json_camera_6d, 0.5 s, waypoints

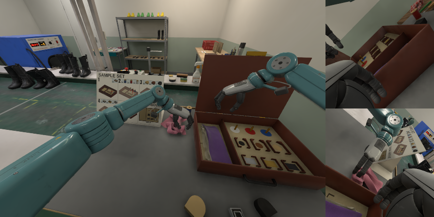R 288 -2 497, 0 79 61, -91 -25 32, 36, tips 15 21 124, 21 73 126, 4 72 126. L 107 94 559, 21 80 56, -96 7 26, 24, tips 15 -27 125, 21 -67 125, 4 -67 125. Base. Head 0 37. Camera 490, 0 -80 -60
{"right": {"position": [0.288, -0.002, 0.497], "rotation": [-0.408, 0.557, -0.724, -0.913, -0.247, 0.324], "gripper": 0.036, "thumb": [0.015, 0.021, 0.124], "index": [0.021, 0.073, 0.126], "middle": [0.004, 0.072, 0.126]}, "left": {"position": [0.107, 0.094, 0.559], "rotation": [-0.172, 0.597, -0.784, -0.963, 0.065, 0.261], "gripper": 0.024, "thumb": [0.015, -0.027, 0.125], "index": [0.021, -0.067, 0.125], "middle": [0.004, -0.067, 0.125]}, "base": [0.000, 0.000, 0.000], "head": [0.001, 0.649]}

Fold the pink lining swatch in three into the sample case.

{"right": {"position": [0.288, -0.003, 0.496], "rotation": [-0.396, 0.553, -0.733, -0.918, -0.238, 0.317], "gripper": 0.044, "thumb": [0.015, 0.017, 0.124], "index": [0.021, 0.076, 0.126], "middle": [0.004, 0.077, 0.125]}, "left": {"position": [0.108, 0.102, 0.568], "rotation": [-0.178, 0.596, -0.783, -0.963, 0.058, 0.263], "gripper": 0.024, "thumb": [0.015, -0.028, 0.125], "index": [0.021, -0.067, 0.125], "middle": [0.004, -0.066, 0.125]}, "base": [0.000, 0.000, 0.000], "head": [0.003, 0.648]}
